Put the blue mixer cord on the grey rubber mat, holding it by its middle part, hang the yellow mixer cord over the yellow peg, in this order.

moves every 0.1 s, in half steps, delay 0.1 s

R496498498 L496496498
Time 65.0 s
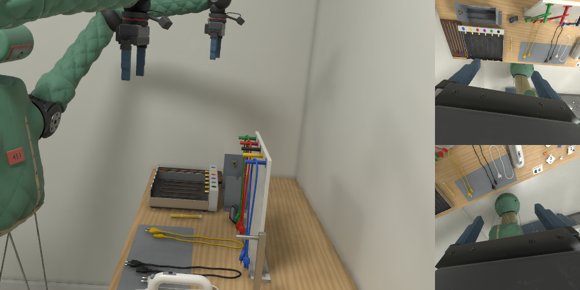C514 R452542559500600500488500401110e387509452 L501536707500600500488500401110e388506759

R499500498
R504502499500504500494
R517508503503510501500
R532518507505516504491
R551532511507526507500e541506521
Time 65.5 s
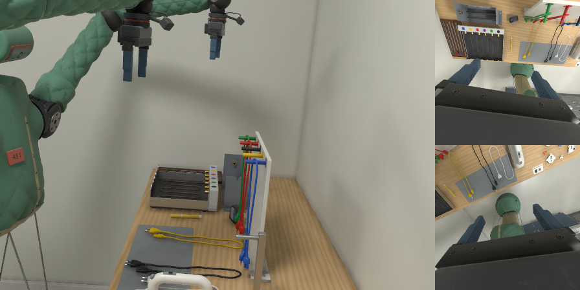C514 R454543560499600501483501401095e390510454 L501536707500600500488500401110e388506759

R568542519507534507489e548504528
R583550523510542508500e557508531
R592556525513546508489e562514535
R595558525513548508500e565516535
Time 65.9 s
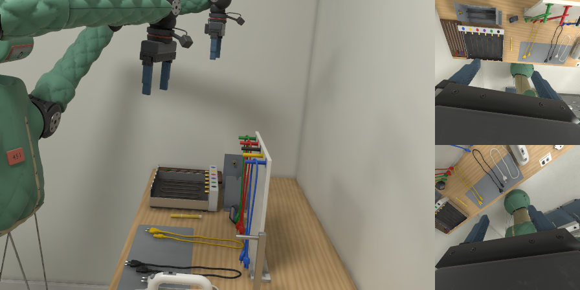C514 R471553564494599508457505410074e400511460 L501536707500600500488500401110e388506759

R595556525511548509489e567518539
R597556526511548509500e570522542
R597556526513548508489e570526542
R598556527513550508500e568528543
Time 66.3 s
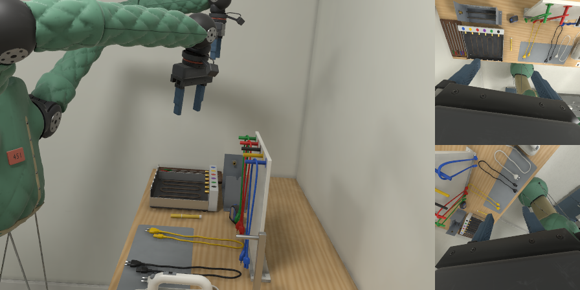C514 R492566570491598519428507431052e412514467 L501536707500600500488500401110e388506759

R598556527513548508489e569528545
R598558527513548508500e571534548
R600556526513548508491e570536549
R596554524511548509500e565538550
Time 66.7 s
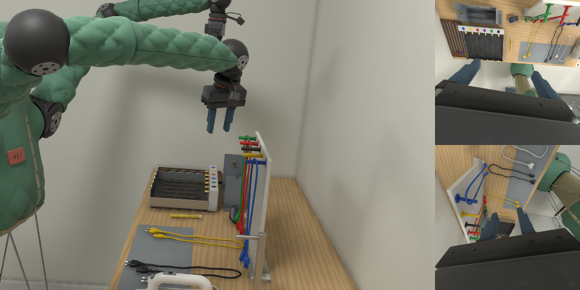C514 R514579577492595531408505462031e425520476 L501536707500600500488500401110e388506759

R588548523510544508496e561538548
R571540519511536505500e553534542
R555530513508528504500e544530536
R532516507504518502500 L495496496
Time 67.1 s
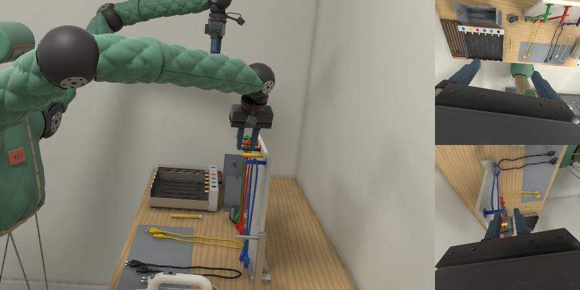C514 R532590582496592539400500490027e434525483 L502536707500600500488500401110e387506759

R517506503502510499500
hold
hold
hold
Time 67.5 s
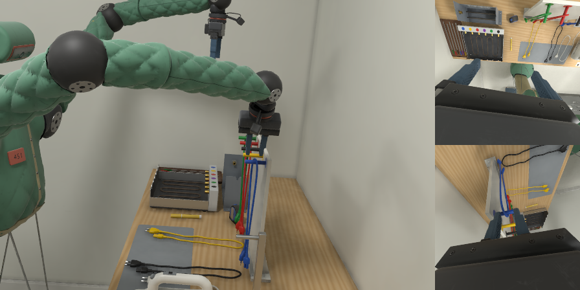C514 R536592583499592540400500497027e435526484 L501536707500600500488500401110e387506759

R499498498
hold
hold
R496496498 L496496498
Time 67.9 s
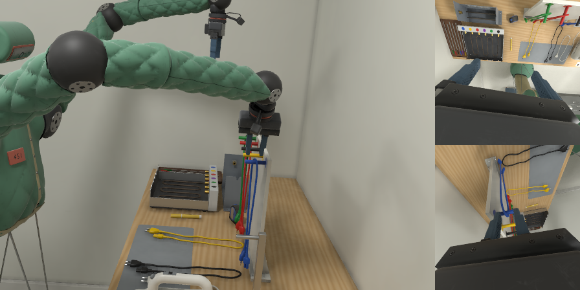C514 R536592583499592540400500497027e435526484 L501536707500600500488500401110e387506759

R493494497
R494494495
R495494496
hold
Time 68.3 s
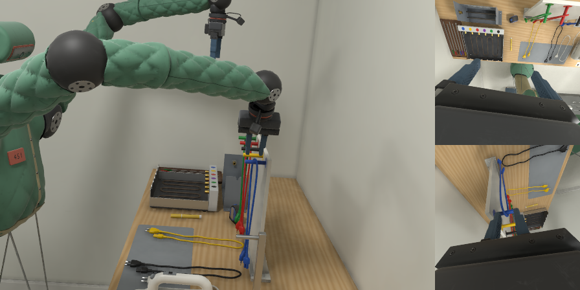C514 R536591582499592540400500497027e435526484 L501536707500600500488500401110e387506759

hold
R501506502500500500495
R507514507
R513526513
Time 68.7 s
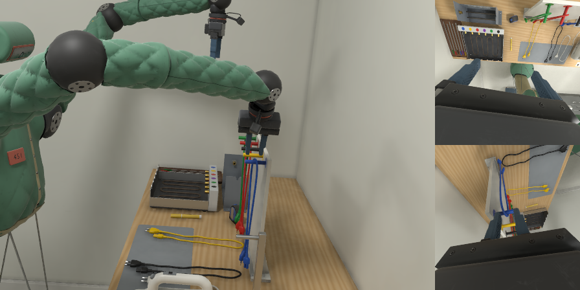C514 R536592583499592540400500497023e436526485 L501536707500600500488500401110e387506759

R515536519
R508538516
R500532514e523522520
R497522509e520518518
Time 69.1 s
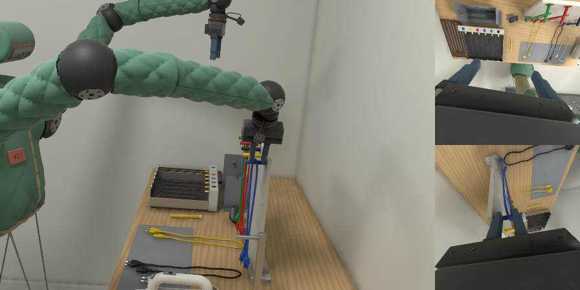C514 R539600587499592540400500497022e440530488 L502536707500600500488500401110e387506759

R495508503e517516515
Re515516512
R497498499
R499498498502500499478
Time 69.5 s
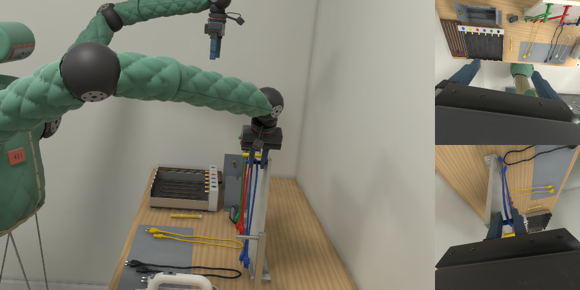C514 R539603588499592540400500497022e440531488 L501536707500600500488500401110e387506759

hold
hold
hold
hold
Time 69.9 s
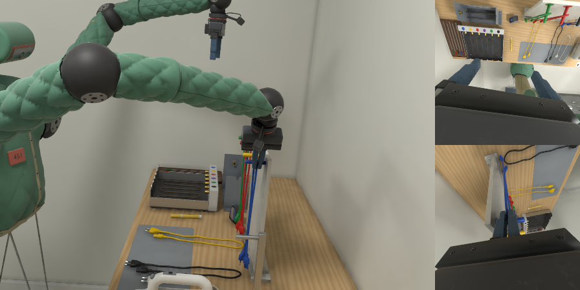C514 R539603588499591541400500497005e440531488 L501536707500600500488500401110e387506759

hold
hold
hold
hold
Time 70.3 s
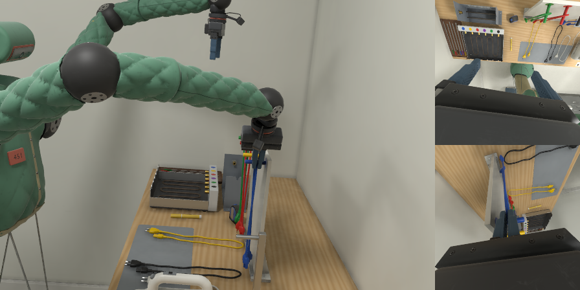C514 R539603588499591540400500497005e440531488 L501536707500600500488500401110e387506759

hold
R496496498
R496494498
R492490498
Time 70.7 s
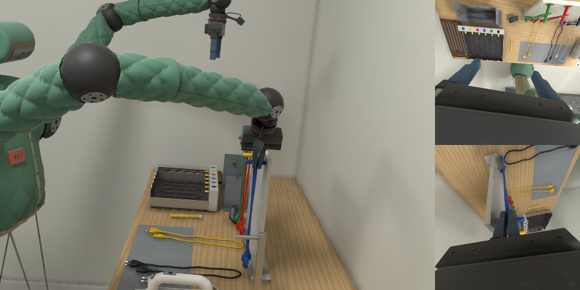C514 R539603588499591540400500497005e440531488 L501536707500600500488500401110e387506759

R486486497
R478484496
R471486493
R464486490501496502500e497498495
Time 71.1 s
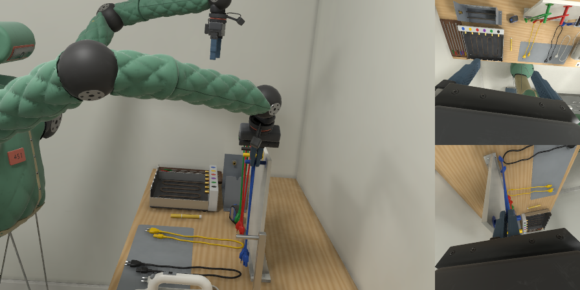C514 R536601588499591540400501497005e438529486 L501536707500600500488500401110e387506759

R459486487501492502500
R455488484500486500500
R450490480500482500500
R448492473500480500500
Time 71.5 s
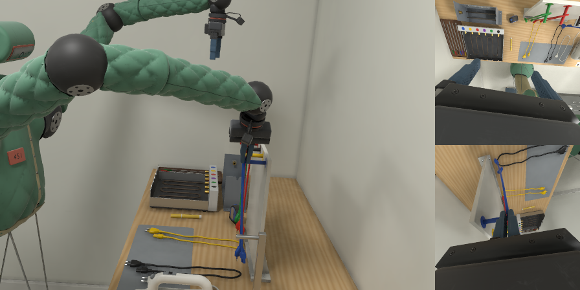C514 R528599585496591540401500489005e433527480 L501536707500600500488500401110e387506759

R447496468500476500500
R450500462501470502500e496522473
R453502459499466503500
R457502459498464501500
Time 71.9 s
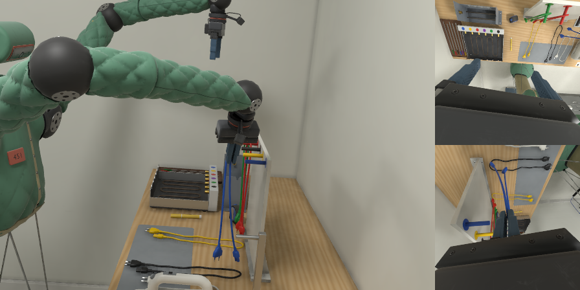C514 R517599578488591539405500470005e429530472 L501536707500600500488500401110e387506759

R462502458500464500500
R461502457500462500500
R460500455500462500500e500524483
R460500455501464502500e499520484
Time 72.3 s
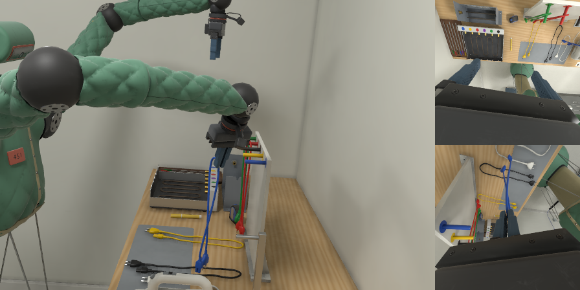C514 R509600569478592534417501445005e427534465 L501536707500600500488500401110e387506759

R460502455499464503500
R460504455498462501500
R462502455500464500500
R464500457500466500500e497516485
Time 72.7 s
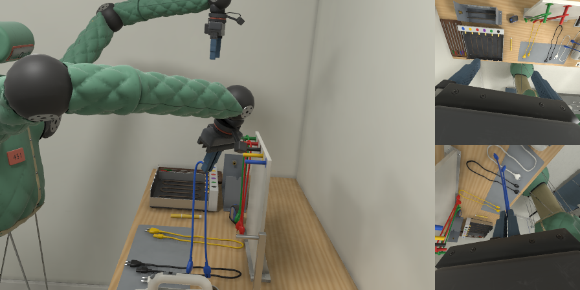C514 R501601560469591526435500424005e424538459 L501536707500600500488500401110e387506759

R466500460500468500500e499510491
R470500467500472500500
R475500471500478500500
R480500477498482501500
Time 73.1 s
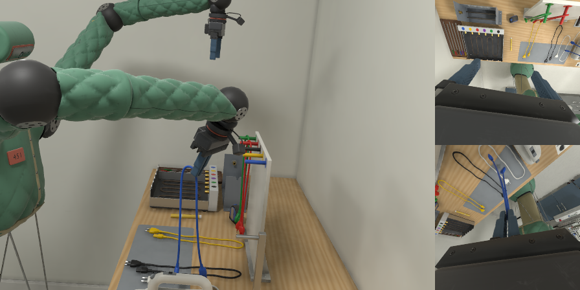C514 R495601553465591520453501412005e421539455 L501536707500600500488500401110e387506759

R485500481498486501500
R489498488500490500500
R492498491
R494498495500498500500
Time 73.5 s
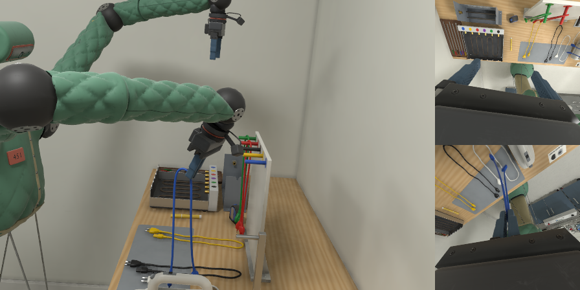C514 R492602549463591516462500408005e420540454 L501536707500600500488500401110e388506759

hold
hold
hold
hold
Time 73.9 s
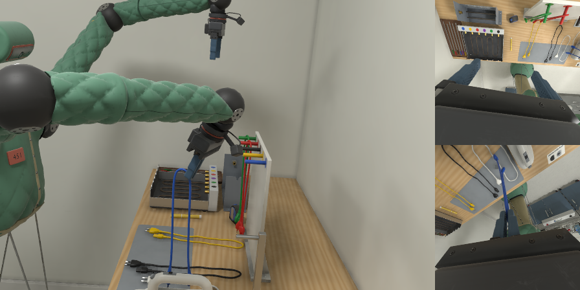C514 R492602549462591515462500407005e420540454 L501536707500600500488500401110e388506759

hold
hold
hold
hold
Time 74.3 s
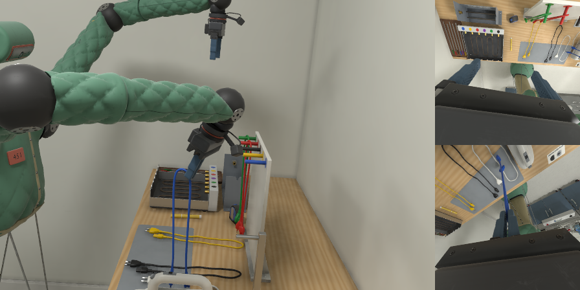C514 R492602549462591515462500408005e420540454 L501536707500600500488500401110e388506759

hold
hold
hold
hold
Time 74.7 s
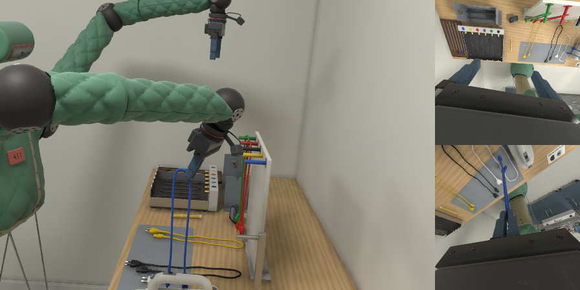C514 R492602549462591515462500408005e420540454 L501536707500600500488500401110e388506759

hold
hold
hold
hold
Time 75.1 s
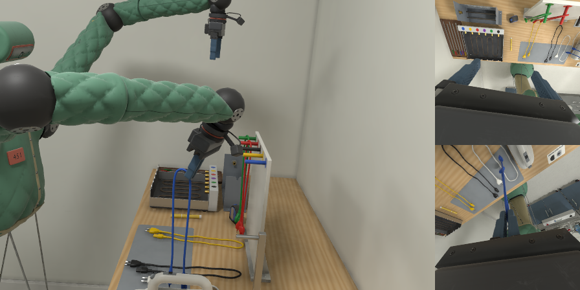C514 R492602549462591515462500408005e420540454 L501536707500600500488500401110e388506759

hold
hold
hold
hold
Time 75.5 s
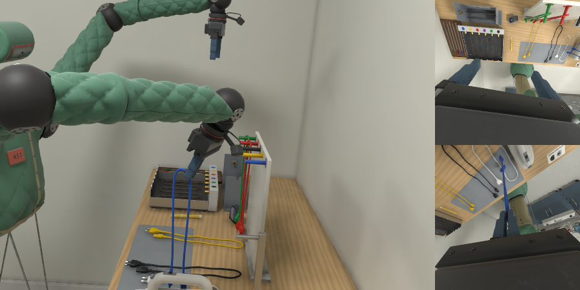C514 R492602549462591515462500408005e420540454 L501536707500600500488500401110e388506759

hold
hold
hold
hold
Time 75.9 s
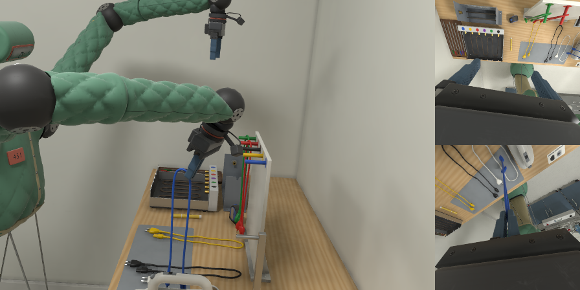C514 R492602549462591515462500408005e420540454 L501536707500600500488500401110e388506759

hold
hold
hold
hold
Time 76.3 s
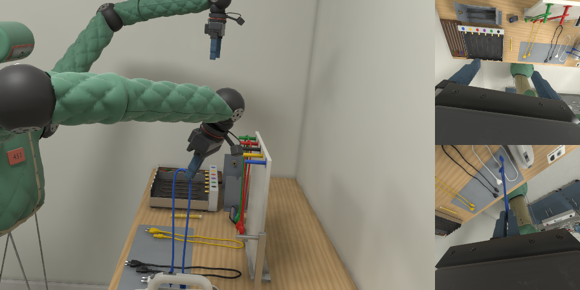C514 R492602549462591515462500408005e420540454 L501536707500600500488500401110e388506759

hold
hold
hold
hold
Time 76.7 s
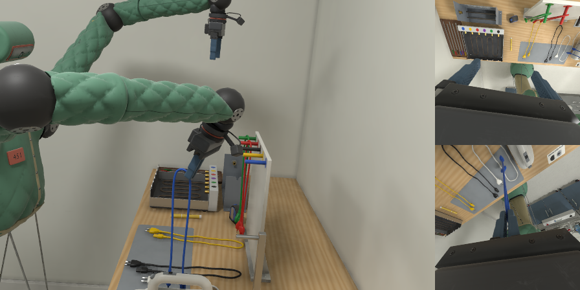C514 R492602549462591515462500408005e420540454 L501536707500600500488500401110e388506759

hold
hold
hold
hold
